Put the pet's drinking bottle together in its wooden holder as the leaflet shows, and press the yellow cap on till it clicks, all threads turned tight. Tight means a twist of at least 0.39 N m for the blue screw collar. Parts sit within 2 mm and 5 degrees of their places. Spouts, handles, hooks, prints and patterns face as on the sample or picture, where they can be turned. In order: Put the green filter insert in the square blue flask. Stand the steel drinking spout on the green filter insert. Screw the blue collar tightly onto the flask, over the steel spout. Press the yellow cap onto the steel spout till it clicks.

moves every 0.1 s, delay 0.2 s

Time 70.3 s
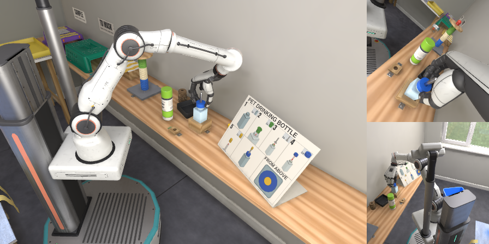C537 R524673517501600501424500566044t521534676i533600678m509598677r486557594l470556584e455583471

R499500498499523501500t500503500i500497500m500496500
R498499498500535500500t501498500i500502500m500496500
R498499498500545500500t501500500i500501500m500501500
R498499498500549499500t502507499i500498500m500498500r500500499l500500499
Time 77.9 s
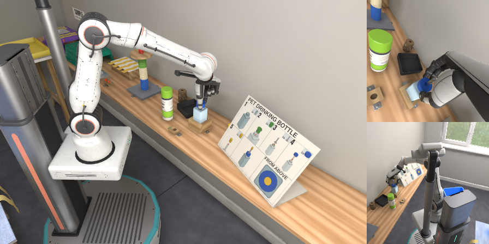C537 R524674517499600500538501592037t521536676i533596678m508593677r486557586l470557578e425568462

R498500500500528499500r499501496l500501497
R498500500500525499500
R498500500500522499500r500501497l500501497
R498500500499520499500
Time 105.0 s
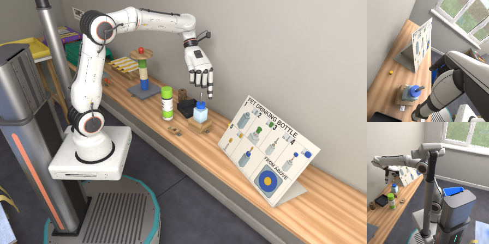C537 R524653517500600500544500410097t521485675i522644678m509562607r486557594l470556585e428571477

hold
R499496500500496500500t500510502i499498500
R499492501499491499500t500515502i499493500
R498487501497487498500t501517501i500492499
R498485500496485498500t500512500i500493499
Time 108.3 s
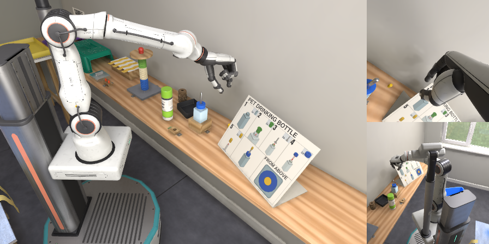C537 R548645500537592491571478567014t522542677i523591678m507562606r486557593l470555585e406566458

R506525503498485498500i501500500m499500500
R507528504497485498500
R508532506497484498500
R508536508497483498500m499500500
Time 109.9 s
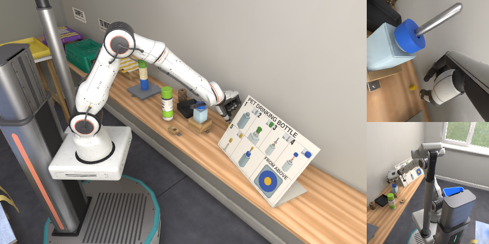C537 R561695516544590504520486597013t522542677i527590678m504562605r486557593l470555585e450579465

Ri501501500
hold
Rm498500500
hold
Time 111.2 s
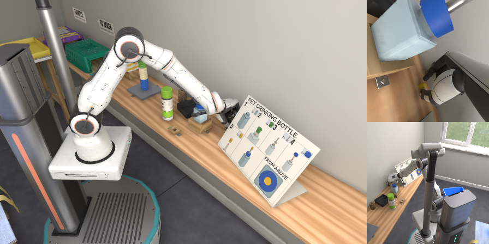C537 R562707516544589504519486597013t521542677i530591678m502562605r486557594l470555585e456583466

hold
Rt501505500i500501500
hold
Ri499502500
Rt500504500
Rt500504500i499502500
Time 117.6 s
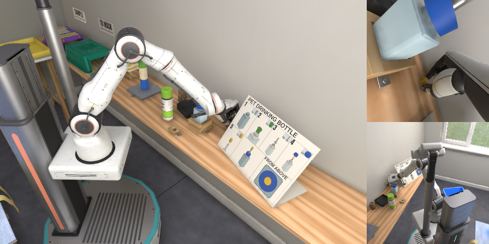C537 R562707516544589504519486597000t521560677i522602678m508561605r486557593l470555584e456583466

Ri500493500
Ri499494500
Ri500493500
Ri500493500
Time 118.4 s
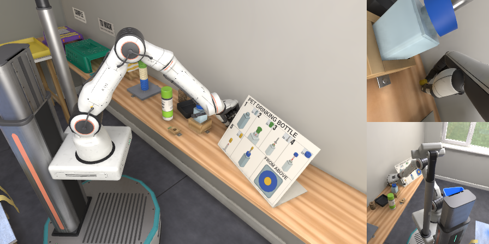C537 R562707516544589504519486597000t521558677i522591679m508562606r486557593l470555585e456583466

R498500504t500483500
R496500503t500485500
R495501502t501488500m500500499
R496501501t502491500
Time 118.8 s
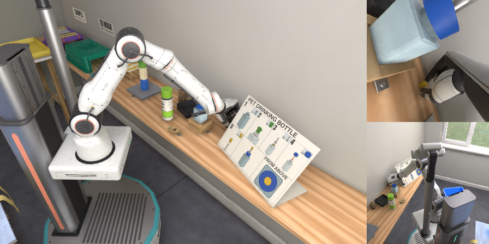C537 R562707518545589504519486597013t520543677i522592678m508562606r486557593l470555585e456583467

Rt503493500i500502500
Rt504495500
hold
Rt504497501i500501500
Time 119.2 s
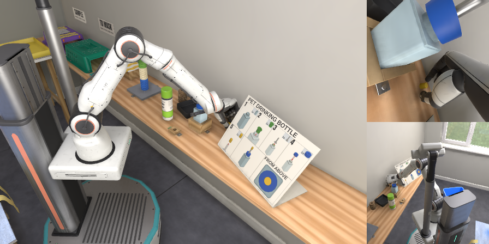C537 R561707519545589504519486597020t520536675i522594678m508562605r486557593l470555585e455583467

R498501498t504498501m499500500
R497500498t505498502
Rt503501501i501496500
Rt502503501
Rt501505500
Rt501505500i500496500
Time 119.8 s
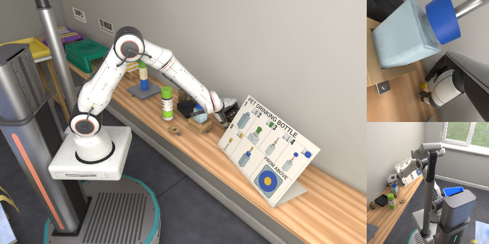C537 R561707518545589504519486597019t520537676i523592678m508562605r486557593l470555585e455582467

Rt501506500m499500500
Rt502505500i501496500
Rt502505500i501496500
Rt502505500i501496500
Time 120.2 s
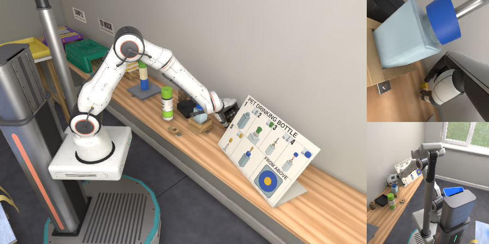C537 R561707518545589504519486597011t519542677i524588678m507562605r486557593l470555585e455582467

Rt501505500i500496500
Rt501505500i500496500
Rt501501500i499500500
Rt502504498i500496498m501500499r500500499l500501499
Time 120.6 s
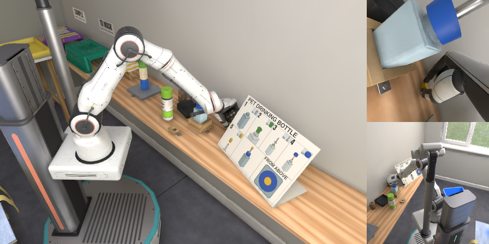C537 R561707518545589504519486597004t520547677i525584679m507562605r486557593l470555585e455582467

Rt502508497i500492497m501500495r500500496l501501497
Rt502510497i500491497l501501496
Rt502508498i500493498m501500495r500500496l501501496
Rt502505499i500497499m501500496r500500496l501501496
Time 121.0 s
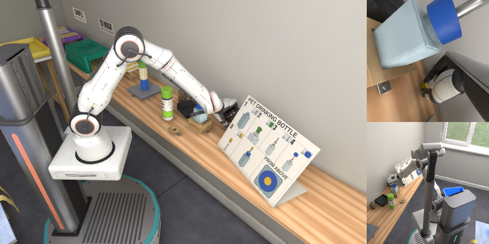C537 R561707518545589504519486597003t520548676i524582678m508562602r486557591l470556583e455582467

Rt502504499i500498499m501500496r500500496
Rm501500496r500501496l500501497
Rm500500497
R499496499i500496499r499502499
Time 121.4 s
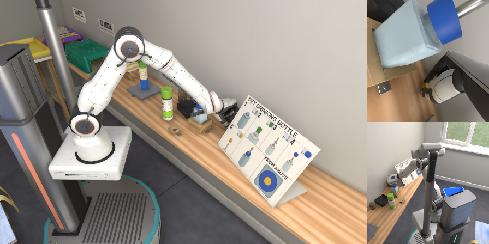C537 R561707518545589504519486597004t520548676i523583678m509563597r486557586l470557578e455582467

R499490499
R498478498t500503499
R495465496
R491455494t499504499
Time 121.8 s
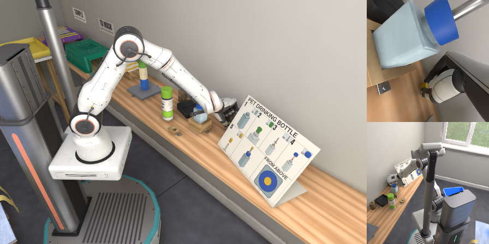C537 R561704518545589504519486597004t521548676i523583678m509563595r486559584l470558576e453581466

R486449493
R482448492t500506499i500495499m500500499r500500499l500500499
R478448493i501494499m500500498r500501498l500501498
R474450495t501507498i501493498m500501496r500501497l500501497
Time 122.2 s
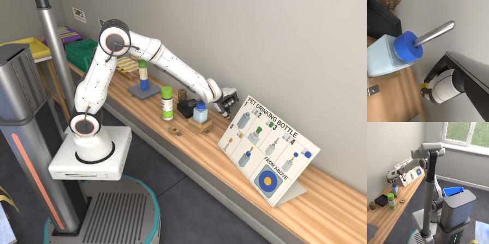C537 R556685516545589504519485597004t520548676i523583678m509563595r486559584l470558576e438573463

R470452497t501508498i501492497r500501497
R466456499t501509498i501491497m500501497r500501497l500501498
R462460502
R459466504
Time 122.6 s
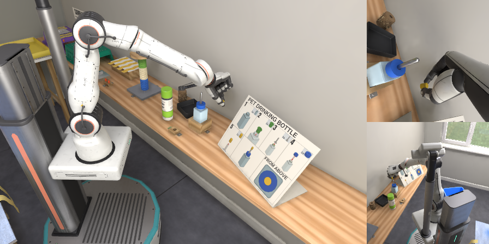C537 R543662514546589504519485597004t520548676i523582677m509564591r486560581l469559573e419567460

R458474505m500500499r499501499
R464483505
R474490504
R486496503
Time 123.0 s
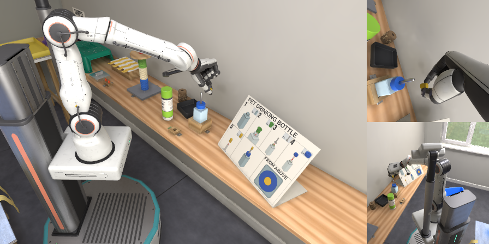C537 R527650516546589504520485597004t519548676i523582678m509564589r485561580l469560572e399566456

R495499501
Rt500508498i501493498
Rt500505499i501497499
R499500499500500501500t500504499i500498499m500499502r500499502l501499502
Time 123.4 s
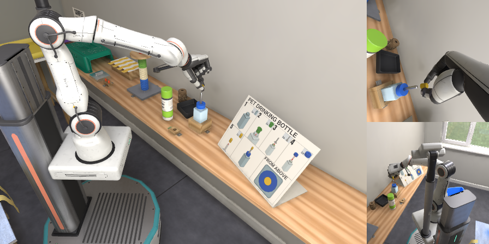C537 R523649516545589504519486597004t519548676i523582678m509564589r485561580l468560572e396566455

Rt501504499m500499504r500499503
Rm500499504r500499503l501498503
R500502500r500499502
R499507502498500502500
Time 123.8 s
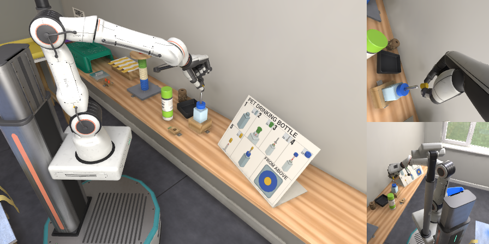C537 R523650516544590504520486597004t519548676i523583678m509563592r485560582l469559574e396566455

R499511502
R499512501499500501500
R499512499
R500511499
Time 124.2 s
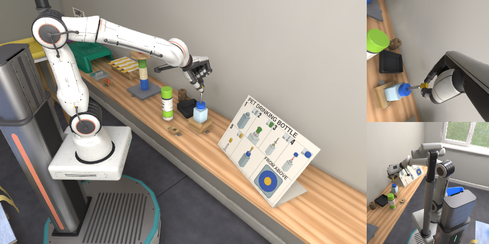C537 R523654517542591502520488597004t519548676i522584678m509563593r486559584l469557576e399566456

R500508500t501503499i501496499m500500502r500500501l501500501
hold
hold
hold
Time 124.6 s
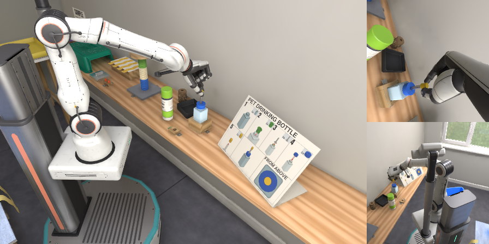C537 R523658517542591502520489597004t519548676i523583678m509563594r486559584l469557576e400566456

Rt501503499i500497499
Rt500501500i500499500
Rt500499500i500501500
Rt500499500i500502500
Rt500498500i500502500
Rt500498500i499503500
Rt501494500i499506500m500500501r500500501l500500501
Rt502495500i499507500m500499505r500500503l500499502
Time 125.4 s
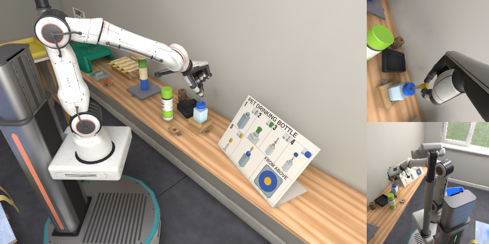C537 R523658517542591502520488597008t518545676i523585678m509563595r486559585l469557577e400566456

Rm500499507l500500504
Rm499499507r500500503l500500504
R500498499t501499500i499501500m499500503r500500503l501500502
R500495499500500502500m500500503r500500503l501500502
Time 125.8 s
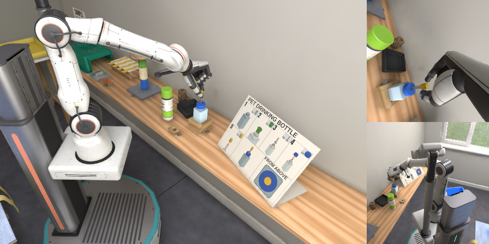C537 R523658517542591502520488597015t520541676i522592678m509561602r486559588l469557580e400566456

R500491499501500505500r500500503l501500502
R502485499502500509500
R503480499502501512500r500499502l500499502
R502483498501501510500
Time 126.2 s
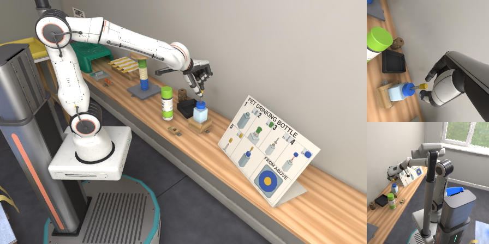C537 R523655517538593503520489597016t521540676i522593678m509561605r486559591l469557583e402566457

R501488499500500507500r500499501l501499501
R500494499r500499501
Rr500499501
hold
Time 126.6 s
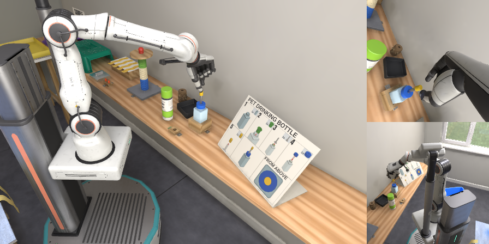C537 R523649517526597504522490597016t521540676i521593678m509561605r486558593l470556584e406566458

hold
Rt500498500i500503501m499500501
Rt500487503i500517504m499501513
Rt500468503i501533503m497519547
Rt500456500i506538500m498560567
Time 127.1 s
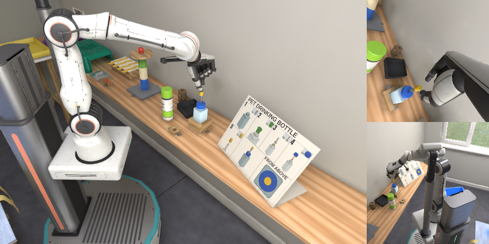C537 R523649517525597504522490597023t521536677i522599680m509561609r486557594l470555585e406566458

Rt501464498i511536496m499579554
Rt501475496i509522496m503559522
Ri506511497m503532502
Rm502513499
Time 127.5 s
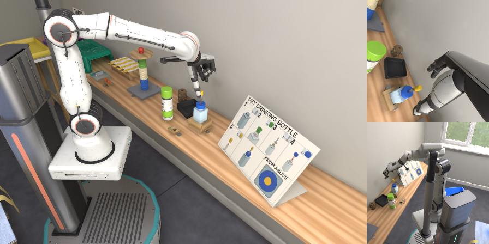C537 R523649517525597504522490597130t522489677i531645678m507636679r486557594l470555585e406566458

hold
hold
hold
hold
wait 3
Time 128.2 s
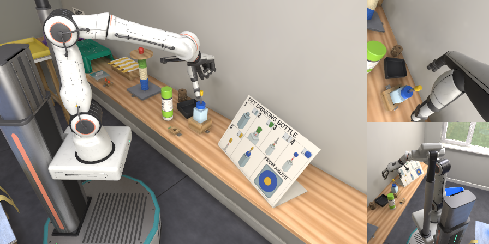C537 R523649517525597504522490597136t522485675i533643679m509649678r486557594l470555585e406566458

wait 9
Rt500503501i501502499m500499500
Rt500511501i500497499m500494500
Rt500517501i500492499m500488500
R500499499501500501500m500488500
R500500499t499512500i500491499m500488500
R500500499500500501500t499512500i500488500m500488500
R499501500500501502500t500515500i500487500m500488500
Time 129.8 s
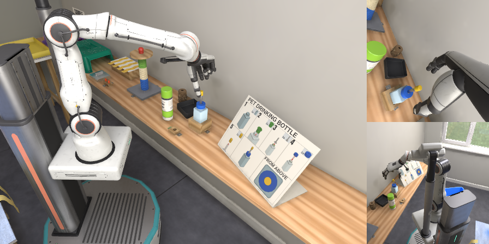C537 R523649517525597504522490597113t522501676i533635678m509636678r486557594l470555585e407566458

R500501500t500513500i500487500m500488500
R500501499501500502500t500511500i501488500m500488500
R500500499501500502500t500509500i501488500m500488500
R500501499500500502500t500508500i500488500m500488500
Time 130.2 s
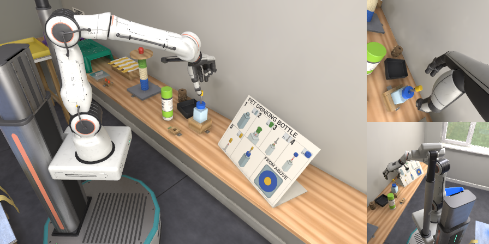C537 R523650517523597504523490597080t521518677i533618678m509620678r486557594l470555585e408566458

R500502499500500503500t500508500i500488500m500488500
R500502499501500503500t500509500i500488500m500488500
R501502498501500503500t500509500i500488500m500488500
R501501499500500503500t500509500i500490500m500488500
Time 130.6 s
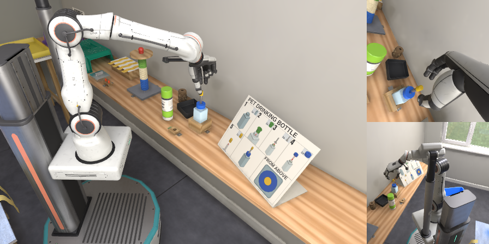C537 R523651517518598505524491597054t521528677i534603678m509605678r486557594l470555585e410566458

R500501499500500503500t500509500i500495500m500495500
R500502499501500503500t500503500i500497500m500496500
R500503499501500503500t500503500i500499500
R500502499500500503500i500498500
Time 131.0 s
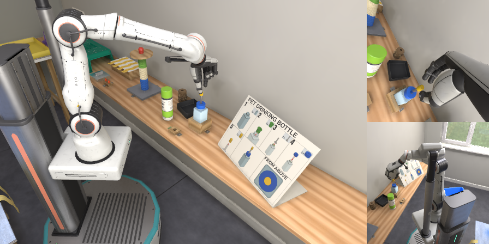C537 R523652517514599506524491597031t521540677i534591678m509593678r486557594l470555585e413566459

R500501499500501503500t501509498i499496499m500495498r500501497l500500497
R500502499501501504500t500502500i500499500m500499500r500500501l501500500
R500503499501500504500i500502500m500501500r500500501l500500501
R501503499501500503500
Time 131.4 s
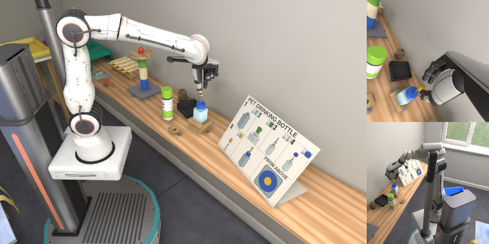C537 R523653517509599506525492596023t522545676i533588677m509589677r486557592l470556583e416567459

R501502499500500503500
R500502499500500503500
R500502499501500503500
R500501499501500503500
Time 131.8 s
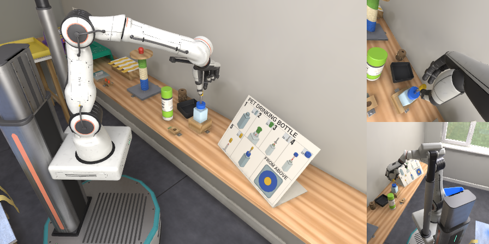C537 R523654517504600507525493596027t521543677i534591678m509591678r486557594l470555585e419567460

R500502499500500503500
R500502499500500503500
R500502499
R500501499
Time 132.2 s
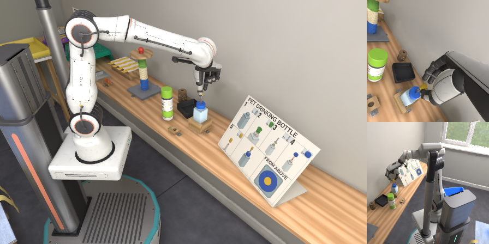C537 R523656517499600507526493596027t521543677i534591678m509591678r486557594l470555585e422568460

R499501499
R499501499
R499501499
R499501499
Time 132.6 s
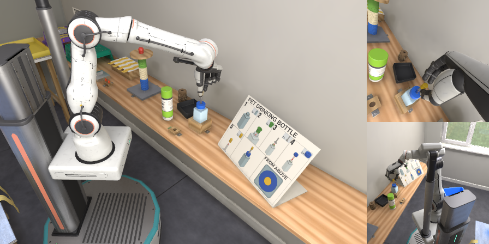C537 R524656516498600507526493596027t521543677i534591678m509591678r486557594l470555585e423568460

R499501500
R499501500
hold
R499500499
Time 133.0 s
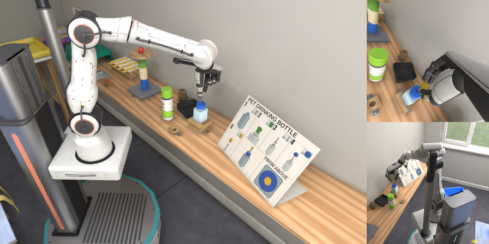C537 R524657517498600507526493596027t521543677i534591678m509591678r486557594l470555585e423568460

hold
Rt500503500i500498500m500498500
Rt500505500i500496500m500496500
Rt500505500i500496500m500496500
Rt500505500i500496500m500496500
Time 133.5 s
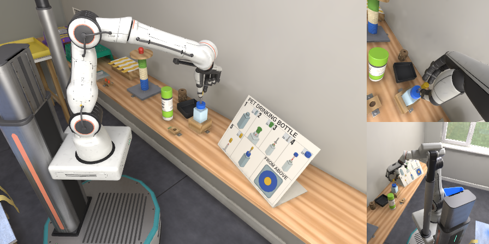C537 R523658516498600507526493596023t522545677i534589678m509589678r486557594l470555585e423568460

Rt500504500i500496500m500496500
Rt500501500i500496500m500496500
Rt500499500i500495500m500496500
Ri500495500m500495500
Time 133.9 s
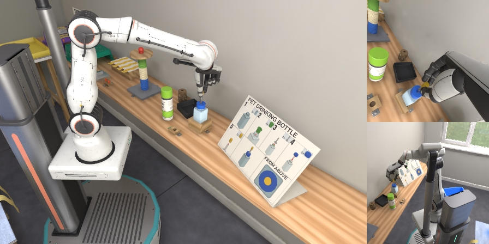C537 R523658516498600507526493596013t522550677i534584678m509584678r486557594l470555585e423568460

Ri500495500m500495500
Ri500495500m500495500
R500500499t500508498i499497499m500498499
Rt502523492i498492496m499492495r500500496l501501497
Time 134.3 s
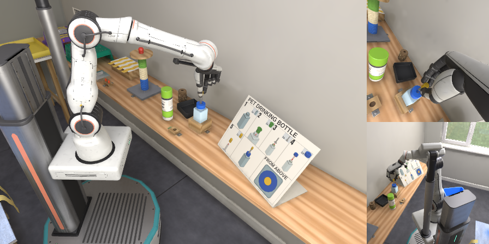C537 R523657517498600507526493596010t522547677i534578678m509579678r486557594l470555585e423568460

Rt504536486i497486494m499486492l501501496
Rt504537484i496483492m499484491r500500496
Rt504535486i496482493m499484492r500500496l501501496
Ri495481492m498483491r500500496
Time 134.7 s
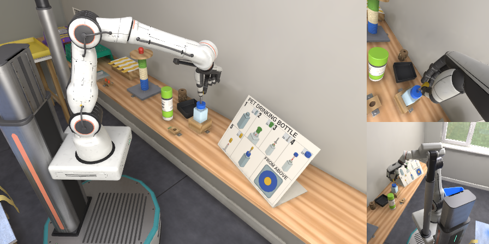C537 R524658516498600507526493596005t522552676i534579678m509579677r486557589l470556581e423568460

Rr500501496l500501497
R499502500r500501496l500500497
R499506500
R499511499t502530488i496483493m500486493r500501496l500501497
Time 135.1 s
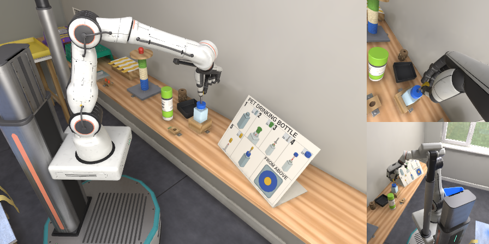C537 R524658517498600507526493596005t522553676i534579678m508578677r486558584l470557576e423568460

R499515499t503534485i496481492m500485492r499501496l500501497
R499518499i496482493
R499521499r499502498l500501498
Rt503535485i496483493
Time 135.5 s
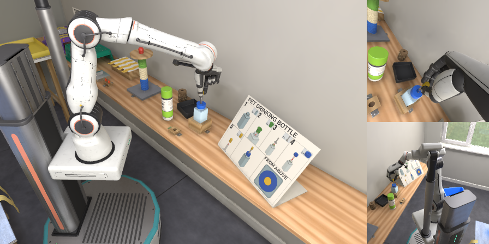C537 R524659516499600508526492596004t522552676i534579678m508578676r486559580l469558573e423568460

R499520500499500501500
hold
hold
R499515500
R499511500
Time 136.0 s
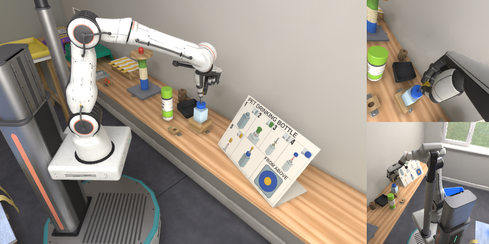C537 R524659516500600509526492596004t522553675i534578677m508578676r485560580l469559572e423568460

R499505500
R499500500
R499496500
R499493500
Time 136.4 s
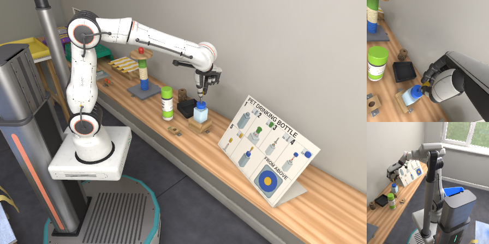C537 R524658516499600508526493596005t522553675i534579678m508578676r485560580l469559572e423568460

R500493500
hold
R499498499
R499497499
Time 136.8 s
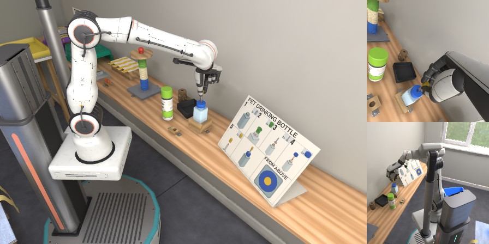C537 R524657517499600507526493596005t522553675i534579678m508578677r485560580l469559572e423568460

R499498499
R499500499
R499502499
R499502499
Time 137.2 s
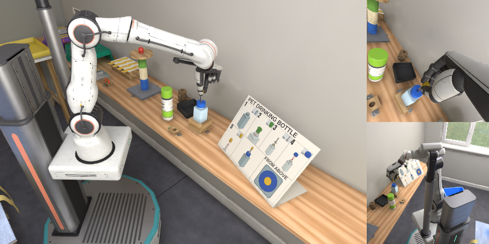C537 R524657516499600507526493596005t522553675i534579678m508578677r485560580l469559572e423568460

R499502499t502526490i496487495m499487494
Rt501509497i499495498m500496498
Rt500499500i500501500m500501500
Rt500499500
